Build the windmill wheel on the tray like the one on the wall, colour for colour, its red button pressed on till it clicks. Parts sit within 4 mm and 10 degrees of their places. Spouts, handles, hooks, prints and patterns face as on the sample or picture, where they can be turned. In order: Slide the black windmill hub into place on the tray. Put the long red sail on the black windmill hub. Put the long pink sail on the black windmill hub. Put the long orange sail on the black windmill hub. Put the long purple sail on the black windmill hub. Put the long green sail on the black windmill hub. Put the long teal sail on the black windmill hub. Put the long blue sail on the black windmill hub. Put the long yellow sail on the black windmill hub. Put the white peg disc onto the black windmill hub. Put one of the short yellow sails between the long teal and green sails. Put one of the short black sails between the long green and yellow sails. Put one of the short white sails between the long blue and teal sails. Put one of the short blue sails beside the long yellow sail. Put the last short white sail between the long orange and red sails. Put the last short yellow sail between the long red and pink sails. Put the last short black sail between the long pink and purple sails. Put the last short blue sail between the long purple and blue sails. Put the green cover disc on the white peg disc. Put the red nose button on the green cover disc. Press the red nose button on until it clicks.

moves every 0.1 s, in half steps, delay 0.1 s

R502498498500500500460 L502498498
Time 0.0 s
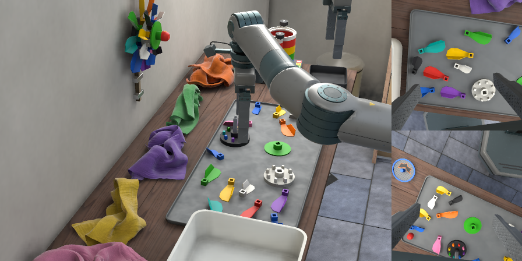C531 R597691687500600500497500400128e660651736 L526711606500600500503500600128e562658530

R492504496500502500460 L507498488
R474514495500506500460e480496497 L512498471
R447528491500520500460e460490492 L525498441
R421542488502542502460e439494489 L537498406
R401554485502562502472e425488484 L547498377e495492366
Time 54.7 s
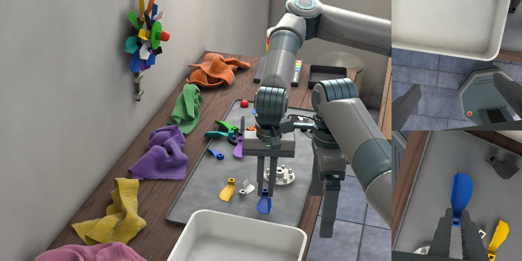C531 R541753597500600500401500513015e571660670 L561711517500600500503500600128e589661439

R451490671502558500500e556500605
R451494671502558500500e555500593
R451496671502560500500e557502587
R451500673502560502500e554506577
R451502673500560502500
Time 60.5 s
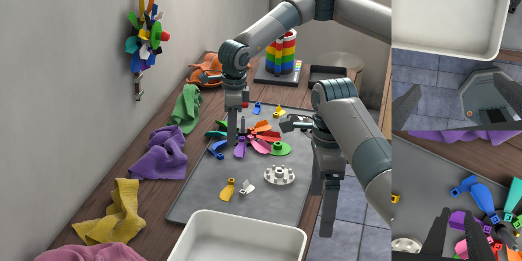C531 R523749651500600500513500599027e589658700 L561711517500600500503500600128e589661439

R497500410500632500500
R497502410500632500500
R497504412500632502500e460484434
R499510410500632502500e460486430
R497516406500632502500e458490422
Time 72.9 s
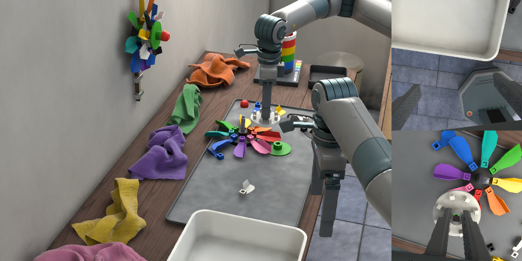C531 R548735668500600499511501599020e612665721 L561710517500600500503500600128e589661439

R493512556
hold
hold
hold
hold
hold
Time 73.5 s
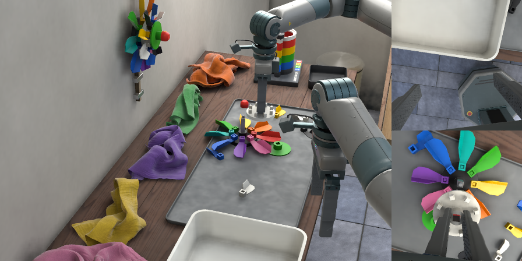C531 R546737677500600500512500599020e617666725 L561711517500600500503500600128e589661439

hold
hold
R502496498
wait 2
R482498499
R462500502
R442502505
R436502505
R446502505
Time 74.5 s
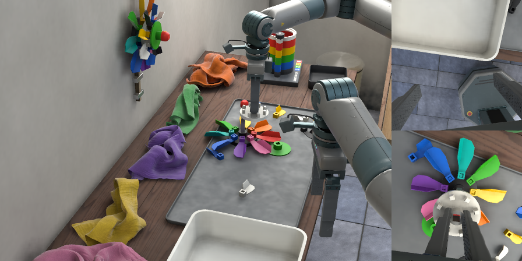C531 R540738678501600500512500599020e613666722 L561711517500600500503500600128e589661439

R462502502
R482506501
R492510500
R500514500
R500518500
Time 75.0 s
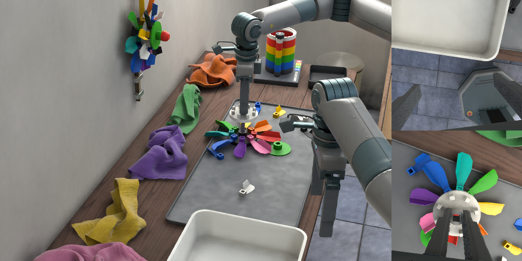C531 R533740679500600500512500599020e608667719 L561710517500600500503500600128e589661439

R502528498
R502538498e494510496
R502548498
R502552498
R502546500
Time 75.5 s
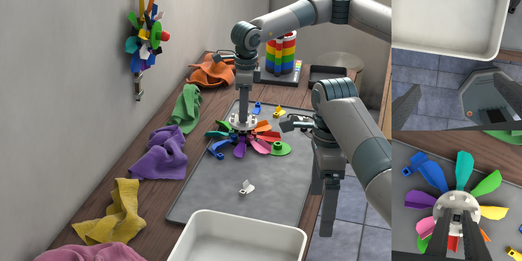C531 R533747678500600500512500599020e608669719 L561710517500600500503500600128e589661439

R502534500
R502520500
hold
hold
hold
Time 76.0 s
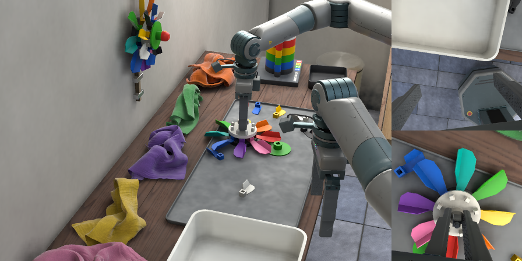C531 R533753679500600500512500599020e607672719 L561711517500600500503500600128e589661439

R502498498500500500510
R502498498500500500509
hold
R502498500
R502494500
R502478500
R504456500
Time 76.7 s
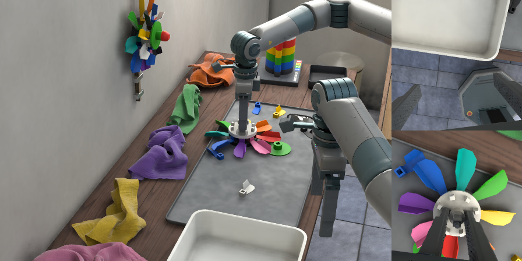C531 R533753678500600500512500599029e607672719 L561711517500600500503500600128e589661439

R508428506500496500500
R517408517500486500500
R545408550500462500500
R575422584500436500500
R598448613500416500500
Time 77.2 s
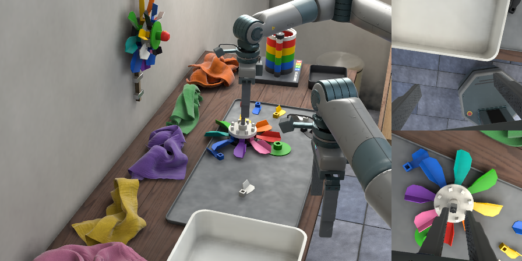C531 R536740681500600500504500600029e611667721 L561711517500600500503500600128e589661439

R611476626500406500500e628506563
R611510628500402500500
R605542621500402498500
R583582596502406498500
R560608567502416498500
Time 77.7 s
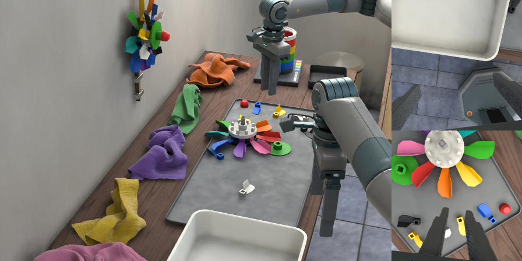C531 R556736706499600500445500583029e637669734 L562710517500600500503500600128e589661439

R536608538502440500500
R519588519500464500500
R510554505
hold
R502506498
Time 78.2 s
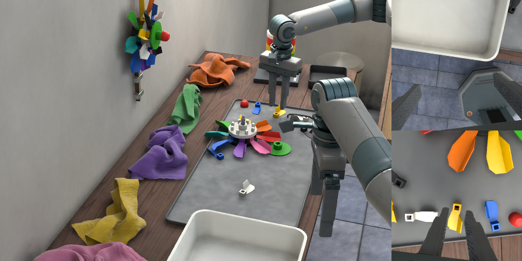C531 R564755715500600500416500555029e645675736 L561711517500600500503500600128e589661439

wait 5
R500496498
hold
hold
R502508498
R502520498500502500500
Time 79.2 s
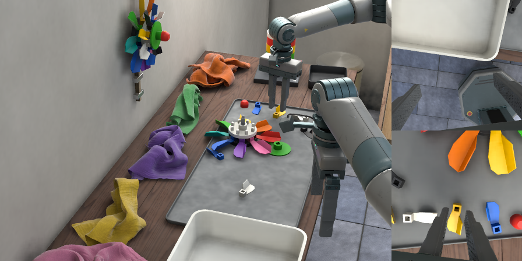C531 R564756715500600500416500554029e645675736 L561710517500600500503500600128e589661439

R502526498
R502522498
hold
R504506498502500500471
hold
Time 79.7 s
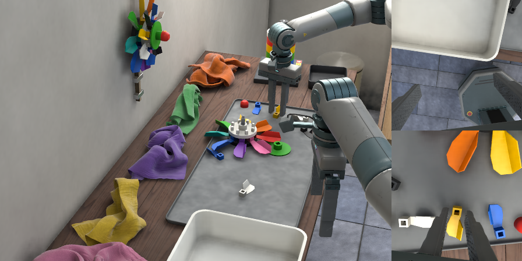C531 R564761715500600500417500555029e644676736 L561711517500600500503500600128e589661439

R502498498
hold
R500494498
R498470496500494500500
R491444490500484500500
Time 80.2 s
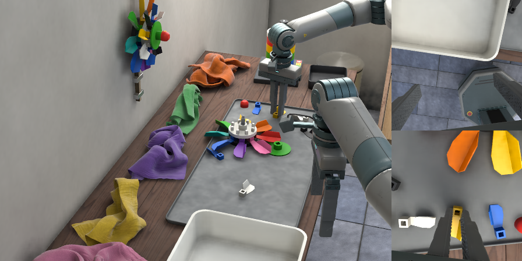C531 R564761715500600500416500555015e644676736 L561711517500600500503500600128e589661439

R469420474500448500500e469476490
R443412453500410500500e439470481
R418426432500380500500e406470469
R402448419500366500500e388474458
R391470412500360500500
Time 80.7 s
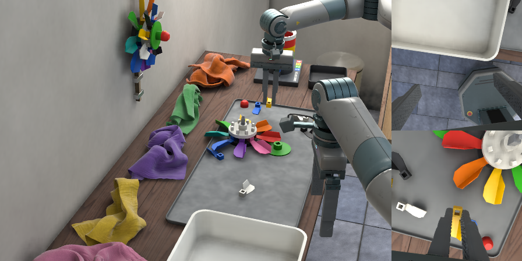C531 R554747707500600500400500507015e637672734 L561711517500600500503500600128e589661439

R387484410500358500500
R387496408500362500500
R393502412500374502500
R412510425500406502500
R433512444500442502500
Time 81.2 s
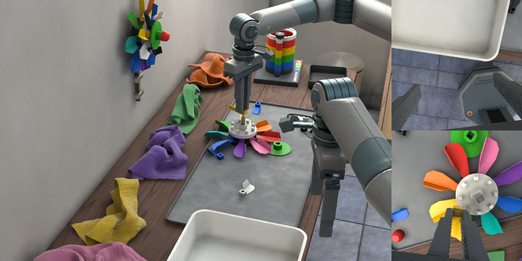C531 R531745689501600500436501423015e612670722 L561711517500600500503500600128e589661439

R460510464500472502500
hold
hold
hold
hold
hold
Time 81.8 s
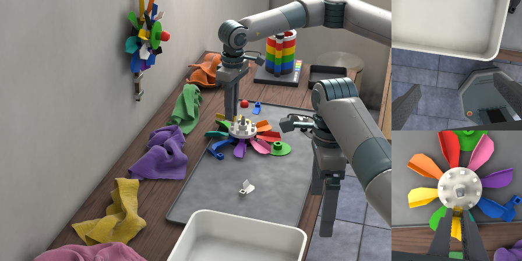C531 R524747683500600500451500413015e603671715 L561711517500600500503500600128e589661439

hold
R502498502
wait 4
R502502498500498500500
R502506498
R502510498
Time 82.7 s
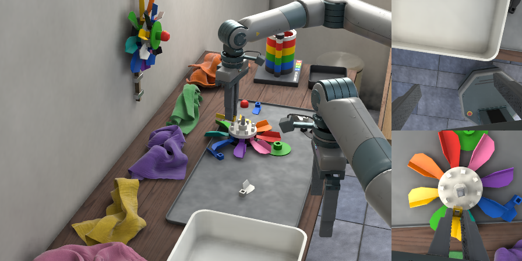C531 R524747684500600500451500413015e603671715 L561711517500600500503500600128e589661439

R502514498500498500500e494500494
R502518498
R502518498
R502514498
hold
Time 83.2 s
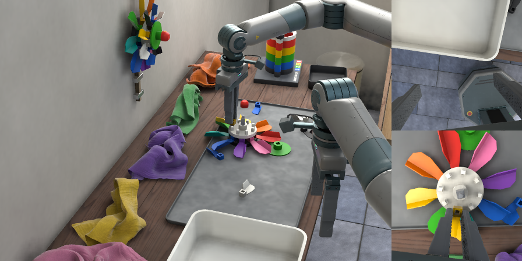C531 R524750684500600500452500412015e603672715 L561711517500600500503500600128e589661439

hold
hold
R502498500500500500510
R502498500500500500503
hold
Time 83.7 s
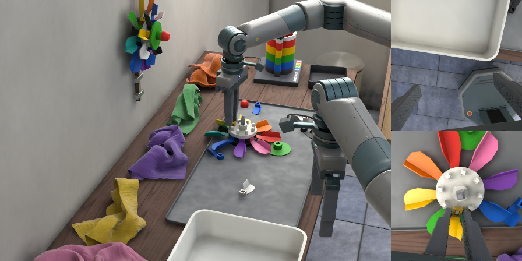C531 R524751683500600500452500412025e603672715 L561711517500600500503500600128e589661439

hold
R502494500
R502482500
R502470494
R503458474
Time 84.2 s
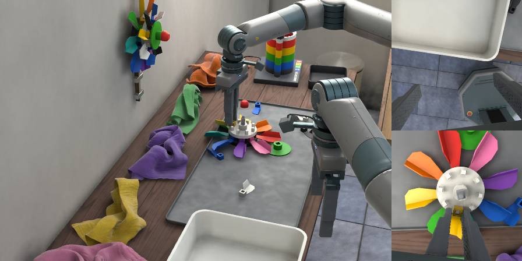C531 R524750684500600500452500412018e603672715 L561711517500600500503500600128e589661439

R503456444
R503462402
R503474368500502500509
R504482344
R503488334500504500500e430490430
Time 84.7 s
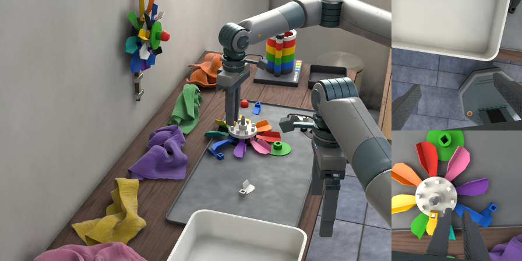C531 R524743667500600500452500412018e599669712 L561710517500600500503500600128e589661439

R505492331500504500500e428490422
R505494331500504500500e427490414
R505498331500504500500e429494408
R505498331498504500500e426496396
R503500332498504500500
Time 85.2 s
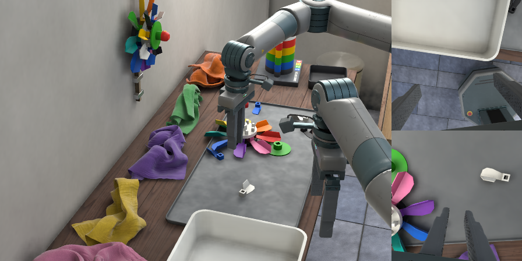C531 R525742630500600501449501414027e582666692 L561711517500600500503500600128e589661439

R503502332498504500500
R505506331500504500500
R505508331500504500500
R505516331498504502500
R505524335498504502500e454516360
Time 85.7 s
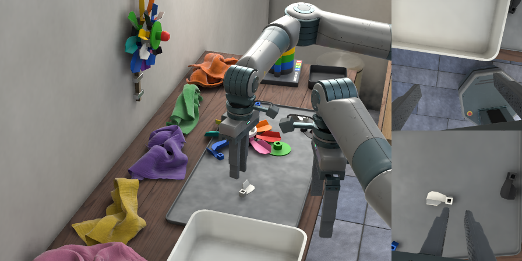C531 R525744599501600501447501415027e571667672 L561711517500600500503500600128e589661439

R504538348
R503548366
R503556404
R505554440
R502538472
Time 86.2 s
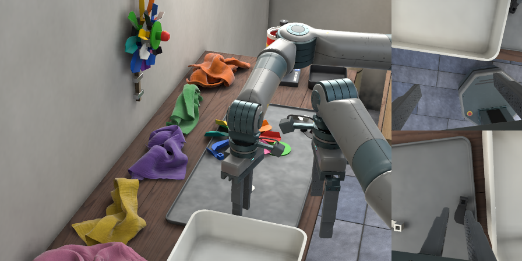C531 R525753571500600501445501416027e564671647 L561711517500600500503500600128e589661439

hold
hold
hold
hold
R502508502500502500500
R502520504
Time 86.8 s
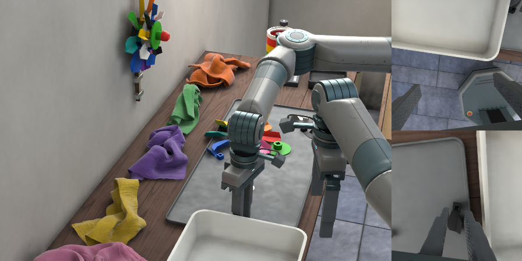C531 R525756569500600500445500416027e564675644 L561711517500600500503500600128e589661439

R502524504
R502520502
hold
R502506502500500500473
R502502502
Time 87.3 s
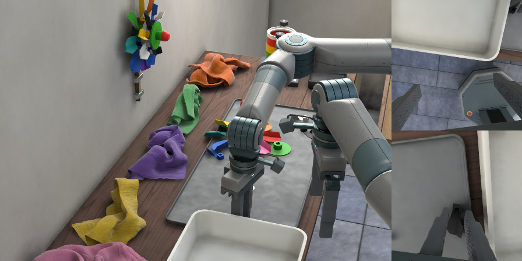C531 R525760569500600500445500417027e564677643 L561711517500600500503500600128e589661439

hold
hold
R502496504
R503476510
R499450522
R493428558500506500500
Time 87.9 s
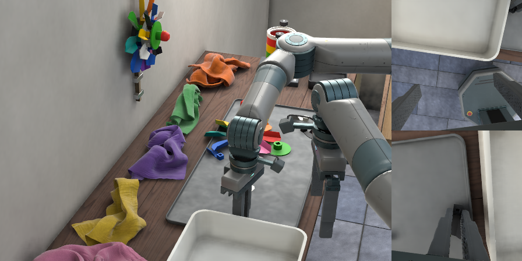C531 R525759570500600500445500417015e564677643 L561711517500600500503500600128e589661439

R487422599500512500500
R481432635500520500500
R478450655498526500500
R477466665500528500500e536482618
R475476670500530500500e540486612
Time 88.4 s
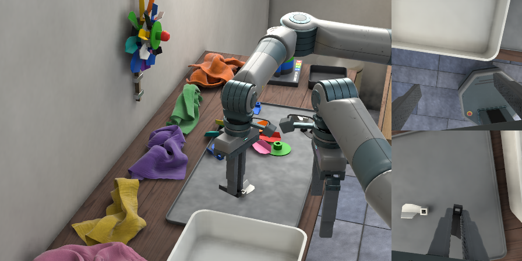C531 R522746592500600500436500424015e567669660 L561711517500600500503500600128e589661439

R475484670500530500500e544490606
R475490672500532500500
R477496671500532500500
R479498673502532500500
R481498673502530500500
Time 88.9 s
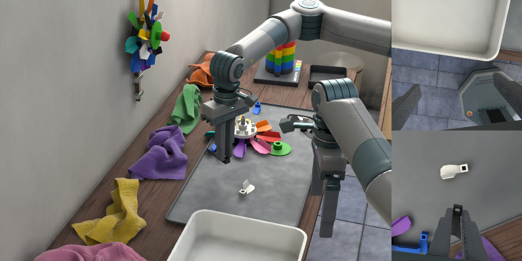C531 R516744630500600499419500441015e579667687 L561711517500600500503500600128e589661439

R485498673502530500500
R491498673500532500500
R499498672500532500500e550504565
R513498670502532500500e558502567
R531498665502530500500e564498569
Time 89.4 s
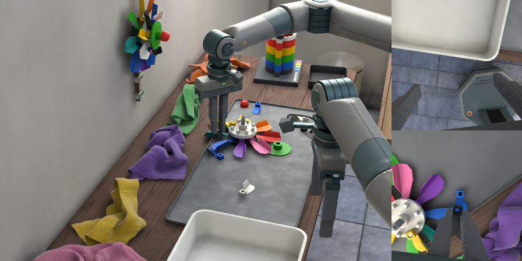C531 R513744661500600499409500458015e588669700 L561711517500600500503500600128e589661439

R562500641502524500500
R586502614500518500500
R588508579500512500500
R573512552
R546512528
